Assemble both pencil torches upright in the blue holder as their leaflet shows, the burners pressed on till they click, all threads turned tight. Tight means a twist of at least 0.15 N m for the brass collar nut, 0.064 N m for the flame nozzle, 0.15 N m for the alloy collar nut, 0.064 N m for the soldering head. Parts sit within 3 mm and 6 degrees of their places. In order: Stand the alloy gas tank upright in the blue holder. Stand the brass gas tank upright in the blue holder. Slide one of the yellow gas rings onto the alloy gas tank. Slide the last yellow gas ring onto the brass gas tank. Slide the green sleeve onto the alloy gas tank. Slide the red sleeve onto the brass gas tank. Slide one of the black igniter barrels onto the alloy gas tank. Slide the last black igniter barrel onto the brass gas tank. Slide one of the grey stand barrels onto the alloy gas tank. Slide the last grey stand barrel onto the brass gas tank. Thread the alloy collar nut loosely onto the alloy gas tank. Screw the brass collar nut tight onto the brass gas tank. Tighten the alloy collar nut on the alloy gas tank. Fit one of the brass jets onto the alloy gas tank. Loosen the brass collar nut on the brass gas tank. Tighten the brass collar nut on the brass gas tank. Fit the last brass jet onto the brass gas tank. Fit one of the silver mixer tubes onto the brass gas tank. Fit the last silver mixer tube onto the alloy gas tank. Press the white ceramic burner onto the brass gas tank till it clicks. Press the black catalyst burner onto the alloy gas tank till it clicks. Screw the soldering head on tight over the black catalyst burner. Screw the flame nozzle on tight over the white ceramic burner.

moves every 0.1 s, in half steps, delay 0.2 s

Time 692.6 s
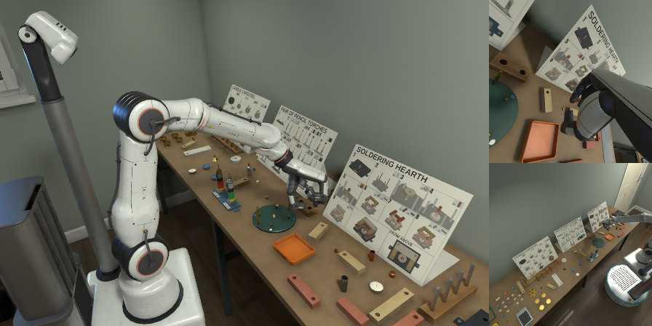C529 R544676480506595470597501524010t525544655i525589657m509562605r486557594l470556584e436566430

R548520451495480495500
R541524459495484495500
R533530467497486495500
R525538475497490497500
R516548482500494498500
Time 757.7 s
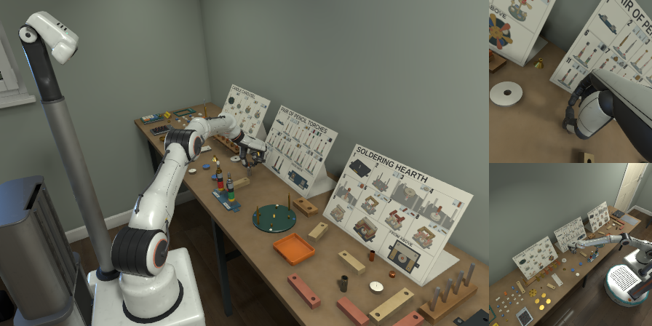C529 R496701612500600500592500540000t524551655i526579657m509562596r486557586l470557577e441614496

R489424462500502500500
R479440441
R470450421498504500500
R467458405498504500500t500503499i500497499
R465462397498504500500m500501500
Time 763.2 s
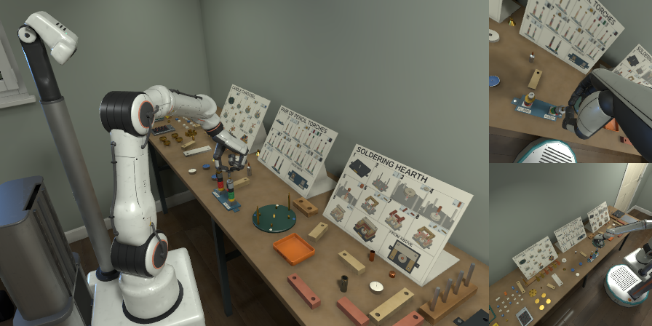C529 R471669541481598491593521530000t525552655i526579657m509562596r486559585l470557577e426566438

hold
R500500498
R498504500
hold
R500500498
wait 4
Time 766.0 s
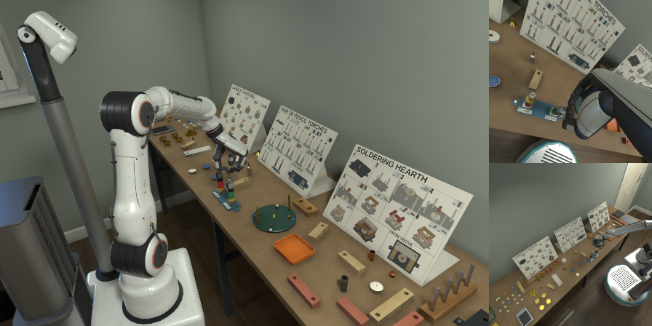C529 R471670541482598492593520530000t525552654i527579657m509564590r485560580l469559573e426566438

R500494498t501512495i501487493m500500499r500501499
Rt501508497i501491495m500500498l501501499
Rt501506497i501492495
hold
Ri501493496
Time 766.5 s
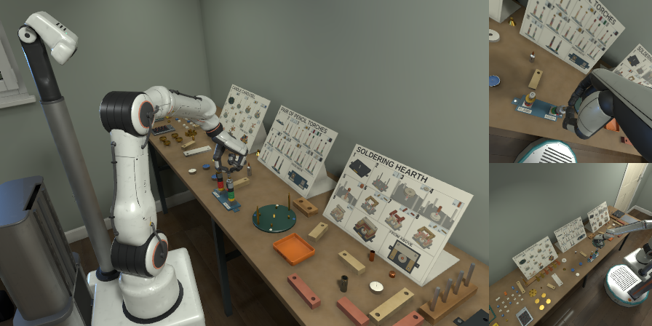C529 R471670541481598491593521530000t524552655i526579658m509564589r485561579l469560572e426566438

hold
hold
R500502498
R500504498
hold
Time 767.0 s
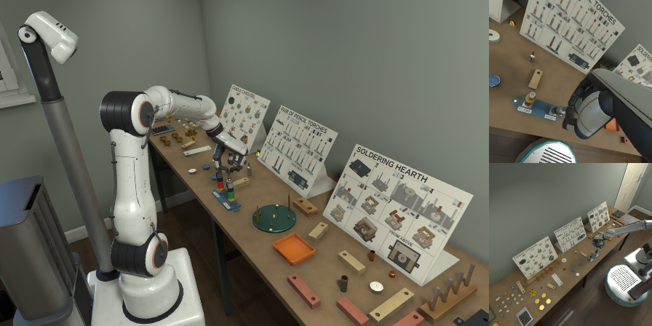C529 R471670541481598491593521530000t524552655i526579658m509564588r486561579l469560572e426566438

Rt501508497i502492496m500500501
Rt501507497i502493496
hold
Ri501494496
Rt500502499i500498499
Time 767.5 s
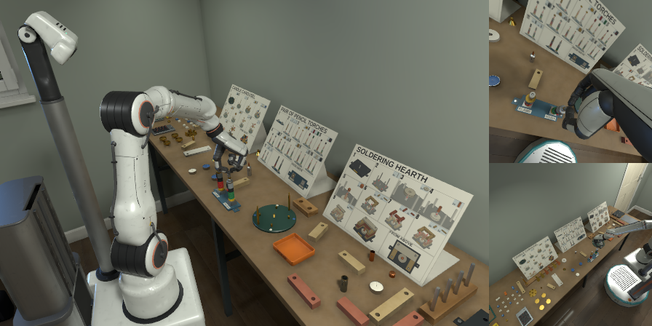C529 R471670541481598491593521530000t525552655i527579657m509564589r486561579l469560572e426566438

R500496498t500499500i500501500l500500501
R500484498t500498500i500501500l500500501
R501472498t500497500i500502500l501500500
R501478498t500496500i499505500m500499502r500499502l501499501
Rt500492500i498510499m500499508l502496504
R500500498t500490500i498512499m500497510r500497508l500498504
Rt500494500i499508499m500498510r500498505l501498508
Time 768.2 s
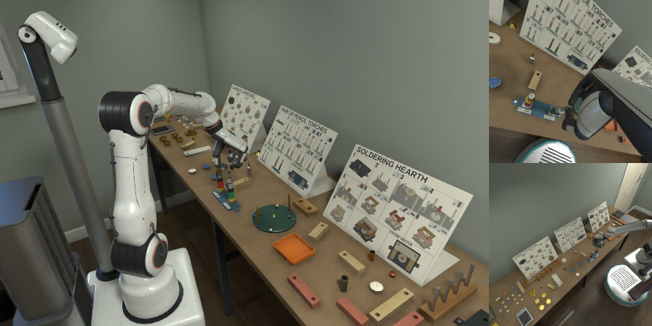C529 R471666541481598491593520530004t525548655i526583657m509563590r486560580l469559573e425565437

Rm499500507r501496505l501499506
Rt500497504i499505506m499501508r500498503l501498503
Rt500485516i500522519m498505529r500499502l500500502
Rt500467522i500539521m498531560r500500503l500500502
Rt499453516i507545513m498565567r500500503
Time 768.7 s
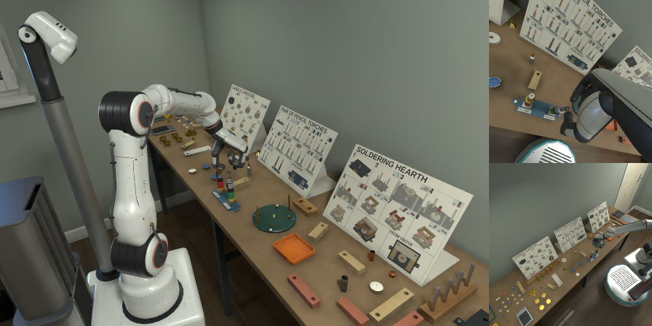C529 R471666541481598491593521530019t524539657i524596661m508561606r486556588l469555581e425565437

Rt499462505i508532502m501581544r500500503l501500502
Rt497479498i508515498m502549516r500500503l501500502
Rt498491498m502528501r500501502
Rm501510499r500501502
R500498498t499505501i501499500m501500499
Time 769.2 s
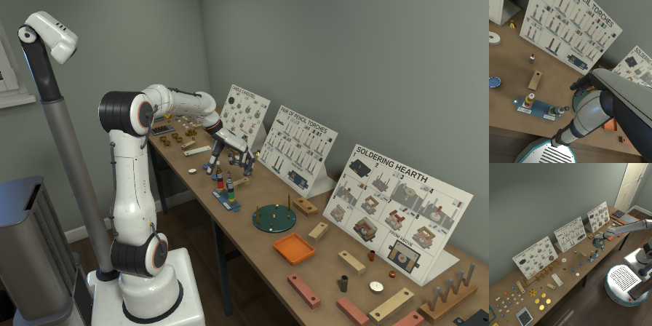C529 R471666541481598491593521530133t523489676i532647678m508639679r486556592l470556584e425565437

R500486498t500513501i501494500m500490499
R500472498t500516501i500490500m500489500
R500462498t500512500m500488500
R500460500500498500500t500511500i500492499m500488500
R500458502500496500500t500513500i500490500m500488500
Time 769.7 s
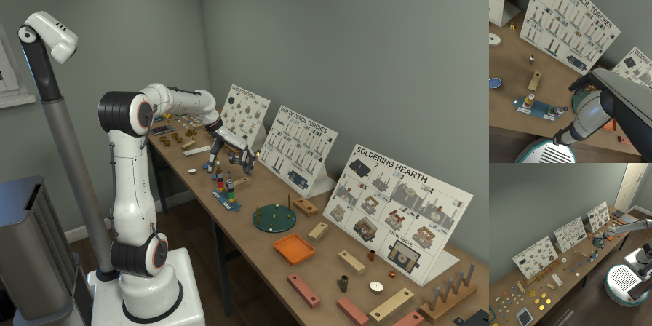C529 R471664541481598491593521530120t522497677i534638679m509638678r486557594l470556584e425565436

R503460505500494500500t500513500i500489500m500488500
R505472511500488498500t500511500i500488500m500488500
R507488519501482498500t500510500i500489500m500488500
R507502527501478498500t500509500i500489500m500488500
R508506533503474497500t500509500i500489500m500488500
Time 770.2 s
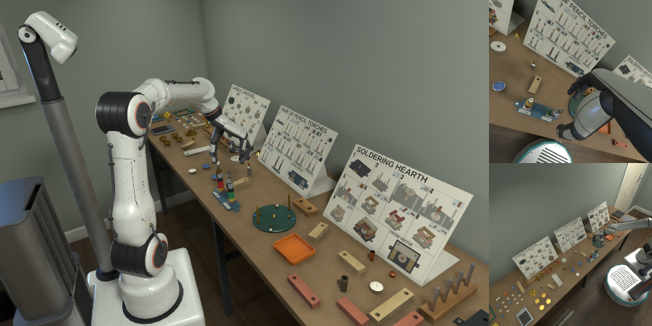C529 R472654544483598490591520537081t522517677i533621678m509617678r486557594l470556584e425565436

R511510538503470497500t500509500i500488500m500488500
R512514542505464497500t500509500i500488500m500488500
R513518544505462497500t500509500i500487500m500488500
R513520546507462496500t500510500i500488500m500495500
R513518546507464496500t500508500i500494500m500496500
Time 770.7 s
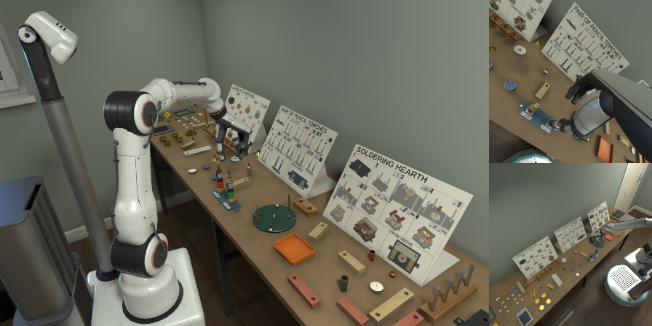C529 R475657554489599487577517562048t522531677i533602678m509598678r486557594l470556584e428567442

R512516542508466498500t500504500i500496500
R512514540508468498500t500500499
R511514536508470498500t500506499i500495499m500496499r500500498l500500499
R511512534506472499500t500502500i500499500m500499500r499500500l500499500
R510512533506472499500
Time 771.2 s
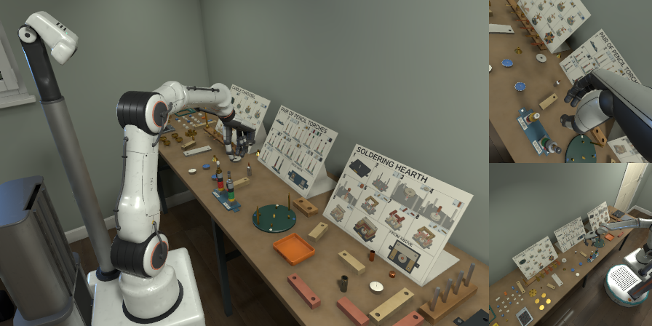C529 R479662567495599488552513584032t522539676i533592678m509593678r486557594l470556584e432570450

R510512531506474501500i500502500m500502500r500500501l500500501
R511512528506476501500
R509512529506476501500
R507512529506476501500
R509512529506476499500
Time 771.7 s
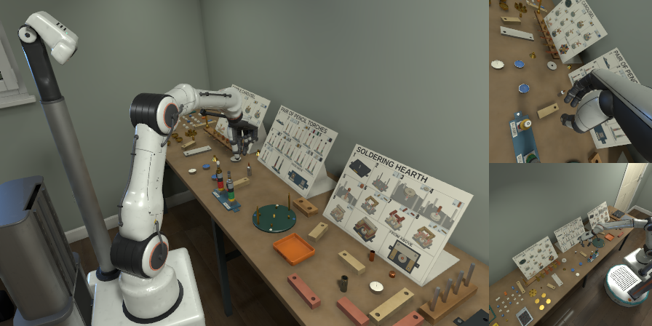C529 R481665575498599490531510594029t522541677i533592678m509592678r486557594l469555585e436573456

R511510528506474501500
R509512529504474501500
R509512529504476501500
R510512531506474501500
R511512530506474501500
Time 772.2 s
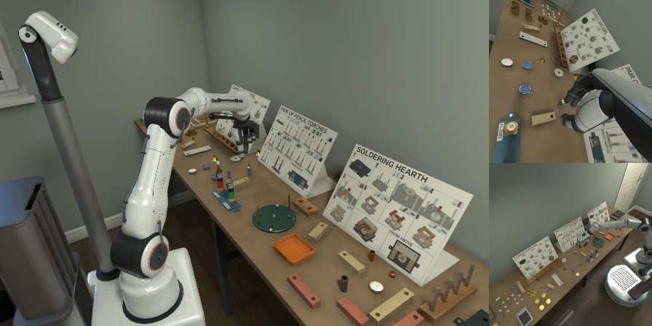C529 R484669584501600493507507600030t522541677i533592678m509592678r486557594l469555585e442579464

R510514531505472503500
R510514533505472503500
R510514533504474501500
R509514529504476501500
R508516525505478503500
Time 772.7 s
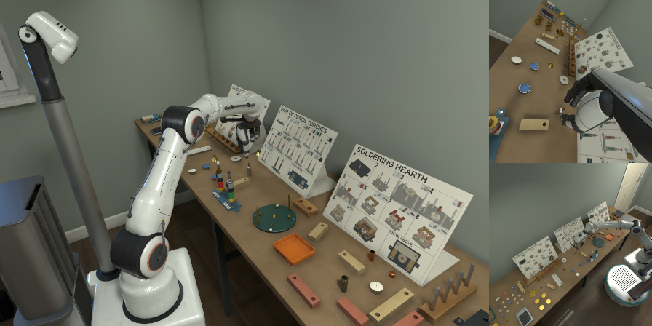C529 R487673595501600497478503598030t522541677i533592678m509592678r486557594l469555585e451592476

R507516521505482503500
R503524514502488501500
R501534504
R500540500
R500536500502500500500
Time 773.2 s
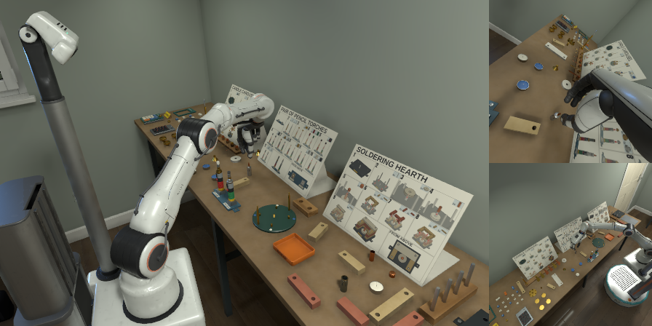C529 R489678601500600500462500593030t522541677i533592678m509592678r486557594l469555585e456602482

R500530498
R499524496
R499514496
hold
hold
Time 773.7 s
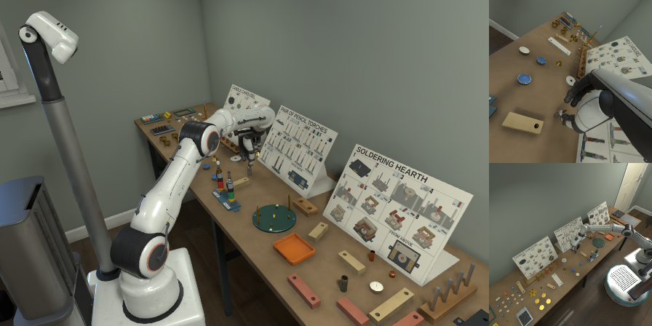C529 R489689601500600500462500592030t522541677i533592678m509592678r486557594l469555585e457604483

hold
hold
R498498499
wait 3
R500510498
R500522498
R499528496
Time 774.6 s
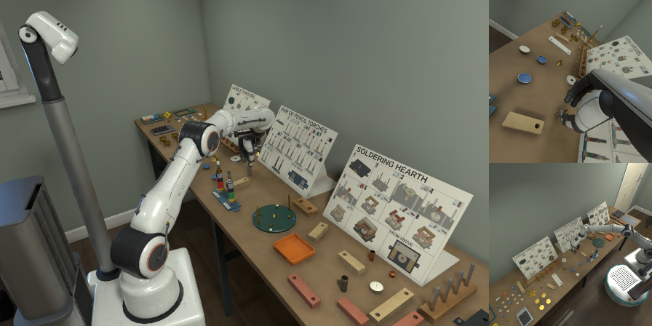C529 R489690601500600500462500592030t522541677i533592678m509592678r486557594l469555585e457605484

R499522496
R500520498
R500518498
R499510496
hold
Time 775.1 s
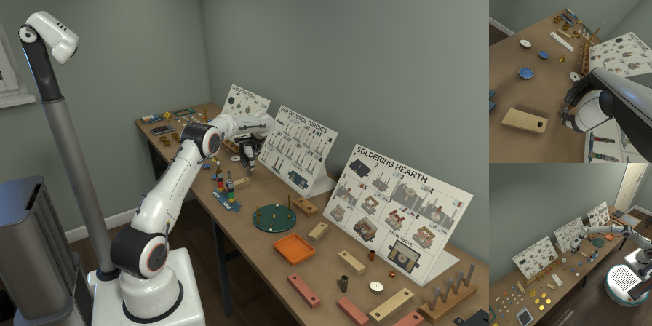C529 R489697601500600500462500592030t522541677i533592678m509592678r486557594l469555585e458607485

hold
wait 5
Rt500503500i500498500m500498500
Rt500505500i500496500m500496500
Ri500496500m500496500
Rt500505500i500496500m500496500
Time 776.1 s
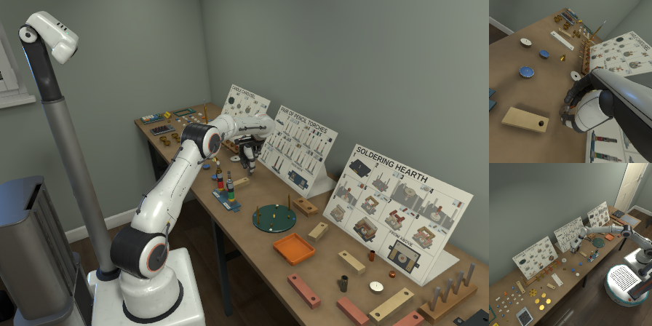C529 R489698601500600500462500592026t522544677i533590678m509591678r486557594l469555585e458607484

Rt500504500i500496500m500496500
Rt499504500i500496500m500496500
Rt499504500i500495500m500495500
Rt500504500i500495500m500495500
Rt500499500i501500500m500495500
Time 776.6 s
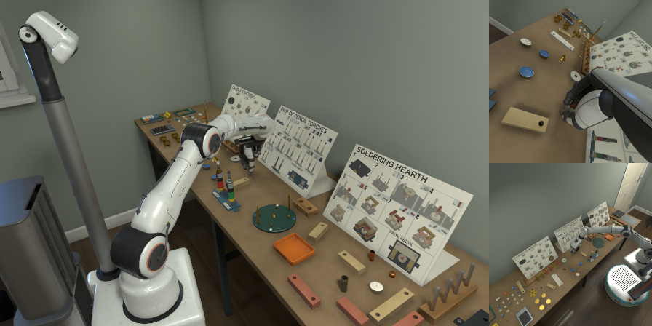C529 R489698601500600500462500592014t521549677i533585678m509585678r486557594l469555585e458607484

Rt501504499i500499500m500500499l501500499
Rt501508498i499498499m500499499r500501497l501500497
Rt501510497i499497499r500500496l501501496
R498494499t500507498r500500496
R498480499m500497499r500500496l501501496
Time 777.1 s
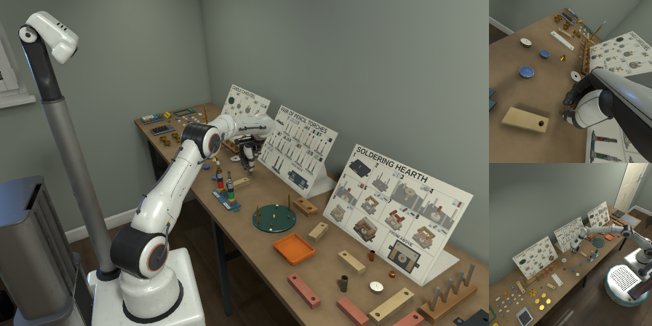C529 R489698601500600500462500592011t522551677i534583678m509583678r486557591l470556582e458607484

R499462496500498500500t500505499i499496499r500500496
R497450486500494500500r500500496l500501497
R492446475500490500500r500501496l500501497
R485446454500482500500t500507498l500501497
R481446432498474500500i500496499r499501497l500501497
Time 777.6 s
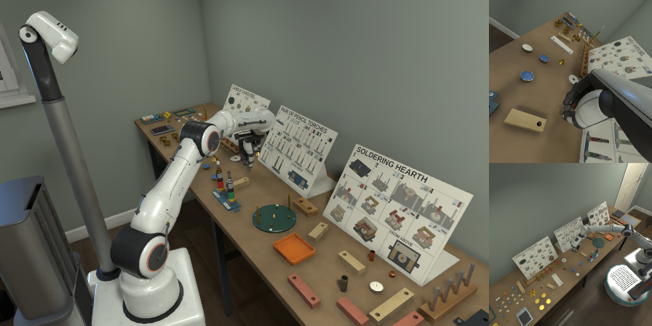C529 R489688599500600501458499591011t521550677i533583678m509583678r486557585l470557577e457603482

R477440413498466500500t500508497m500496498r499501497l500501497
R470434404498462500500t501508498
R470432404496460501500r500502498l500501498
R470432402495460503500
R470432402495460503500
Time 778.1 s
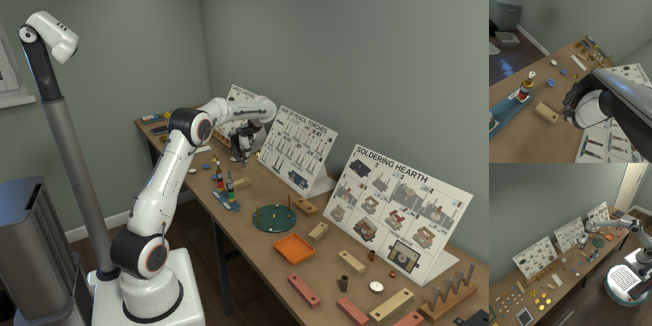C529 R482672577501600502432499574011t521551677i534583678m509583678r486559581l469559573e453587469

R469432400494460501500r499502498
R470432402494460501500
R471436408494462501500
R476446419494466501500
R482458436493474504500
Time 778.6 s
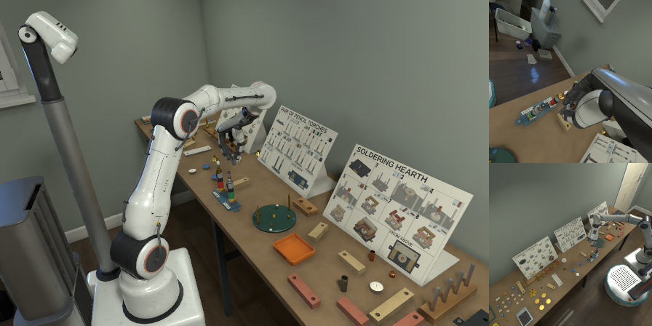C529 R474654551501600503410500544011t521551677i534583678m509583678r485561579l469560572e446576455

R488484458493482504500
R491506473494488501500
R494524485
R499530494
R499522496
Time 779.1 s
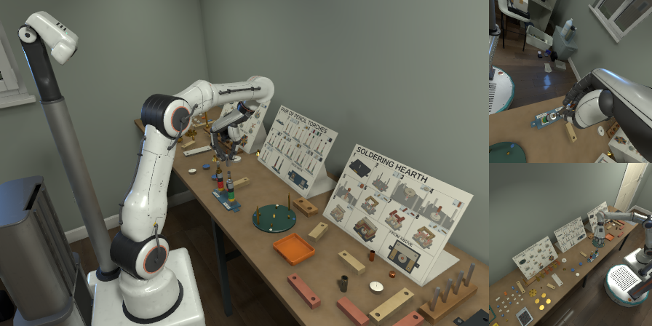C529 R471650541500600502404500530011t521551677i534583678m509583678r485561579l469560572e444573452

R499506496498500500500
hold
hold
hold
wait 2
R502504500501500506500
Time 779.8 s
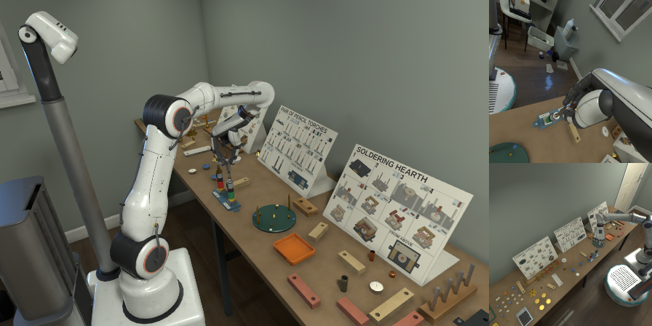C529 R471654541500600500404500529011t521551677i534583678m509583678r485561579l469560572e445574453

R505508503501500512500
R503510503
R499506502
R496504499500500500500
R496504499
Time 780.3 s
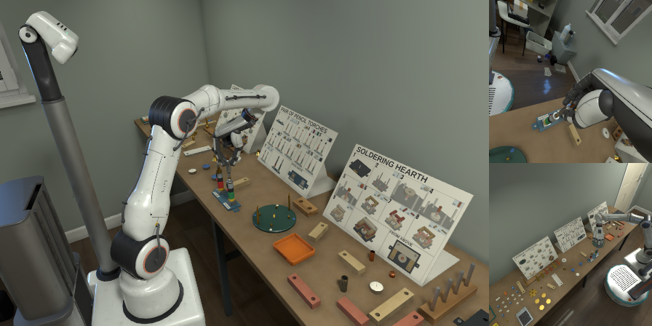C529 R471656542494600500405495529011t521551677i534583678m509583678r485561579l469560572e447576455

hold
hold
R500498498
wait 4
R499502496
R501506496
R501516496
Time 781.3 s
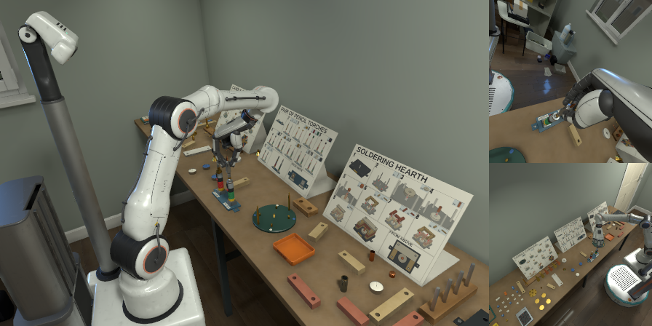C529 R471657542494600500405495530011t521551677i534583678m509583678r485561579l469560572e447576455

R499526496
R498530499
R500528498
R500522498
R499514496
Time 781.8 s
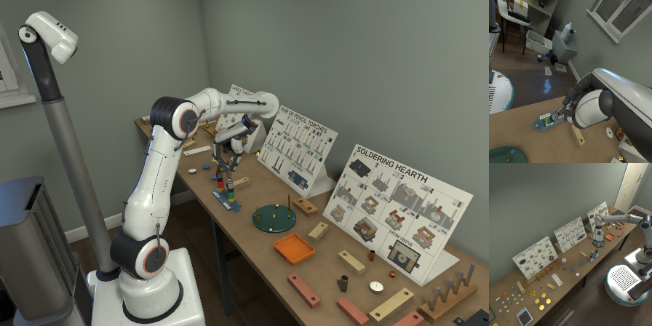C529 R471664542494600500405495530011t521551677i534583678m509583678r485561579l469560572e448577456

R497506497
hold
R500500498
hold
R500500498500502500500
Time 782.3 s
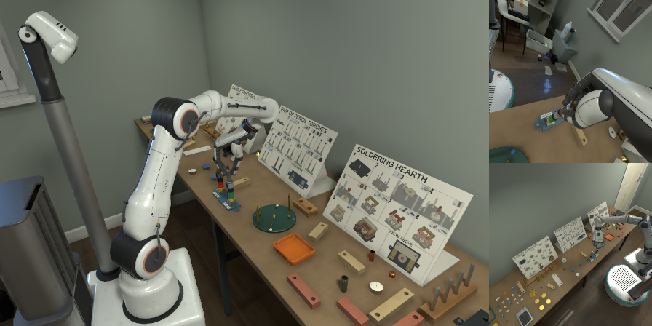C529 R471667542494600500405495530011t521551677i534583678m509583678r485561579l469560572e448577456

R499500496502518500500
R499500494501536498500
R498498492500560498500
R496498493500578498500
R496498493501588496500
R496498493501588496500
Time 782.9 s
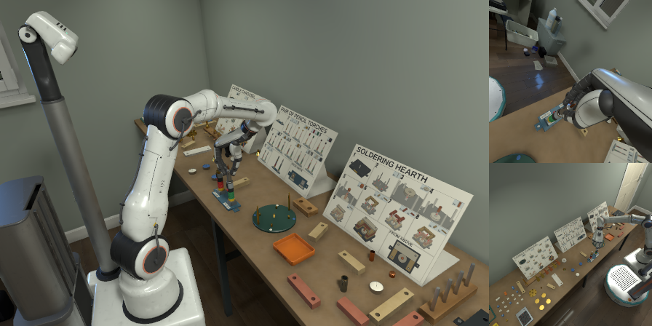C529 R471667541495600500420496560010t521551677i534583678m509583677r485561579l469560572e442570446

R499498494501580496500
R499498494501568496500
R499498496501564496500
R497498497501556496500
R497498497501548498500
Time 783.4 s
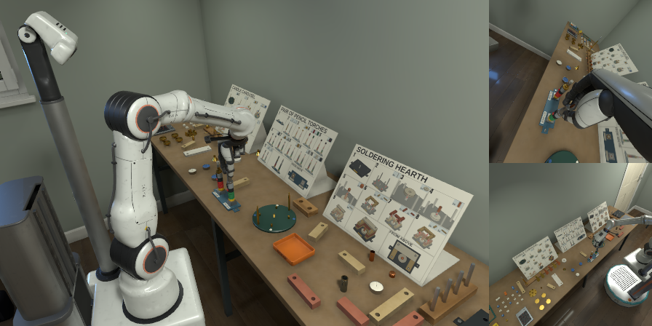C529 R471667541498600500476500597010t520551677i534583678m509583677r485561579l469560572e429565431

R499498496501542498500
R499498496500540498500
R497498497500538498500
R498498499501536498500t503508498i499496498m500497499
R498498499500536498500
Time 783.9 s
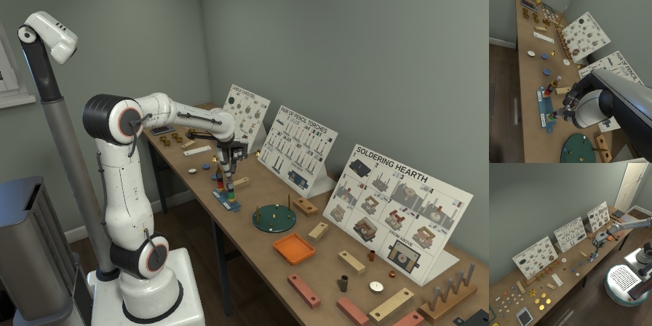C529 R471667540499600500522500598010t520551677i534583678m509583677r485561579l469560572e423563423

R498498499500536500500
R500498498500536500500
R500498498500536498500
R498498499500540498500
R498498499500544498500
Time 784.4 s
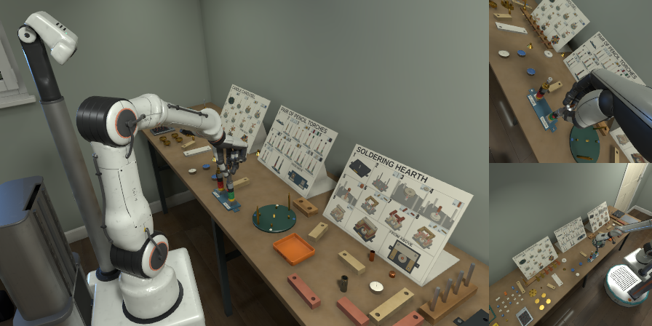C529 R470667540499600500553500585010t521551677i534583678m509583678r485561579l469560572e421563421

R500498500498546499500
R500500500498556500500
R498500500500572500500
R498498500498582500500
R498500500498590500500
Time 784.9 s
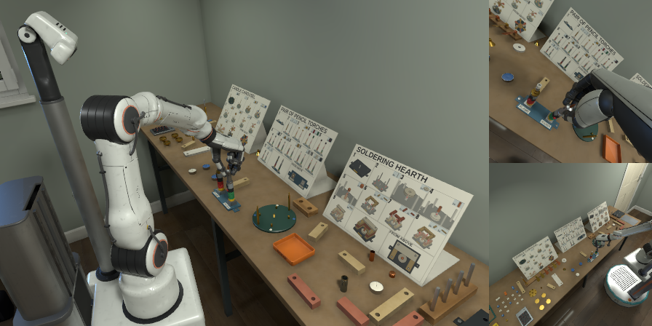C529 R470667541499600501585500553010t521551677i534583678m509583678r485561579l469560572e421563425

R500500500498594500500
R500500500496592501500
R500500502496594501500
R499500502496592501500
R500502502497594503500
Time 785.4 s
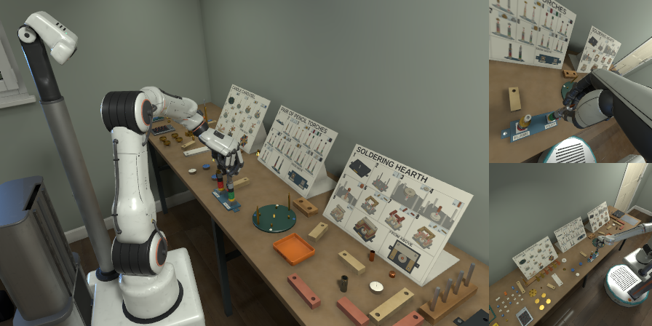C529 R470667541500600502593500464010t521551677i534583678m509583678r485561579l469560572e424570452

R502502501499594504500
R502502500499594504500
R500500500499594502500
R502500500499594502500
R501502498501594504500
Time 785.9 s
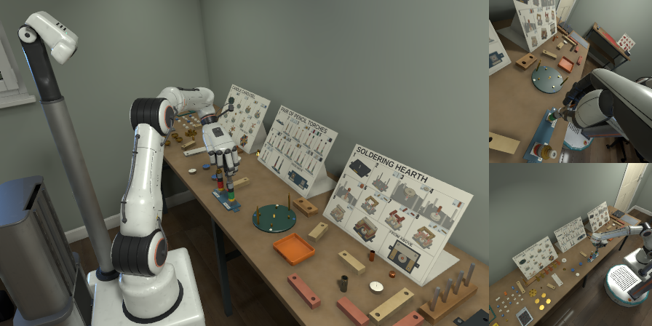C529 R470667542501600501530500405010t521551677i534583678m509583678r485561579l469560572e433584474

R501502498501594504500
R501500498501588504500
R501500498501584504500
R501500496503582503500
R501500496503576503500
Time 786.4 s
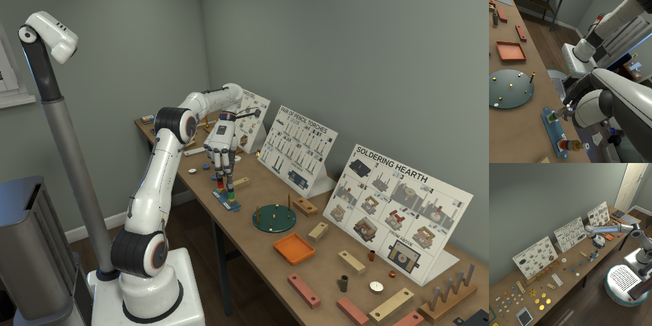C529 R471667542501600500454500411010t521551677i534583678m509582677r485561579l469560572e443591478

R501498496503558503500
R500498498505538503500
R498500499504518501500
hold
hold
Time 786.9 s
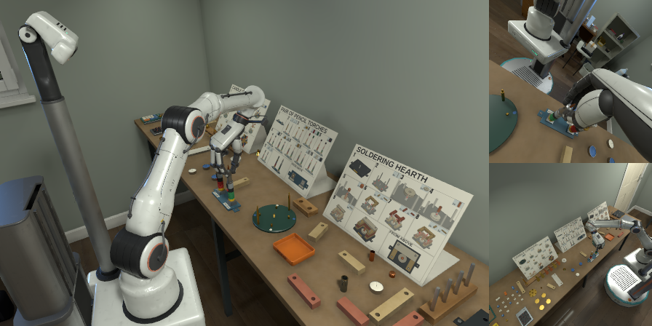C529 R471667542500600499411500455010t521551677i534583678m509582677r485561579l469560572e449588472

R500500498502496501500i499496499
R499500496500482502500t501504499i499498500m500499500
R499500496500464500500t500499500i500501500m500501500
R497500497500442500500
R495500497500428500500t500498500i500501500m500502500
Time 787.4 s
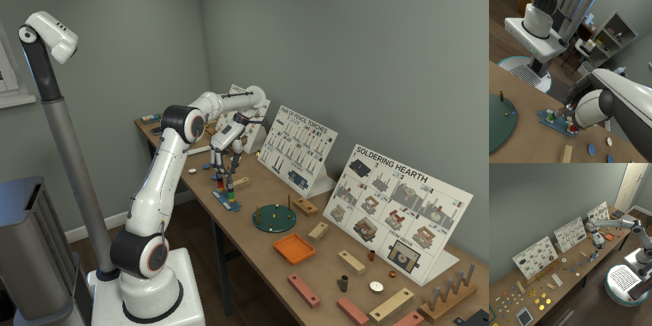C529 R471667542500600500413500450011t522551677i534583678m509582678r485561579l469560572e449588472

R495500497500416498500t500498500i500502500m500503500
R495498497497410497500t500497500i500503500m500504500
R495496497497406497500t500494500i500505500m500506500r500499502l500500503
R495498495498406499500m500504500r500497509l501497507
R497498495498404499500r500498506l501498505
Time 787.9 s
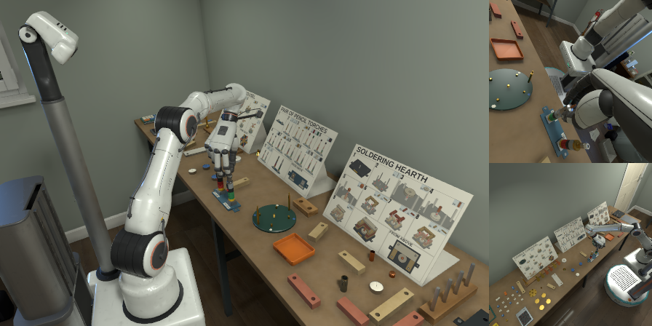C529 R471667542499600501466501406017t522548677i534586678m509586678r485561579l469560572e442589477

R499496496499406496500r500498509l501497507
R499496496499406496500i499500500r500499507l500500504
R499496496500406498500l500500502
R499496496500406498500l501500502
R499494496501406498500r500500501l501499503
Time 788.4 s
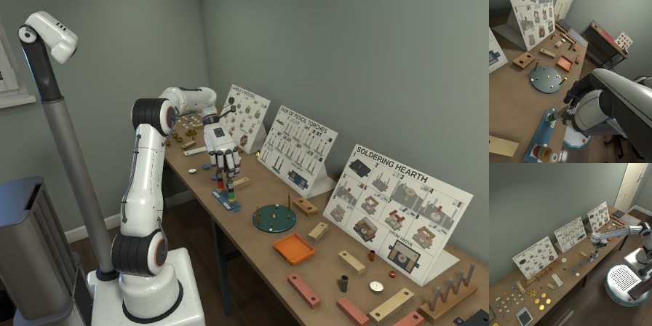C529 R471667541499600500559501419026t522543677i534590678m509590678r486557592l469556582e428576463

R500494498501406498500
R499496496501406498500
R499496496503406497500
R500496498504406499500
R500496498502414500500
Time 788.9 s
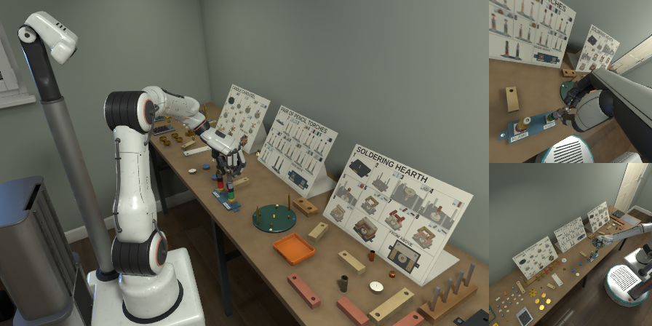C529 R471667541499600499599501487026t522543677i533590678m509590678r486557594l469556584e424567444

R501496498504422499500
R501496498504430499500
R501494498504442499500
R501496498504454499500
R501496498502460500500
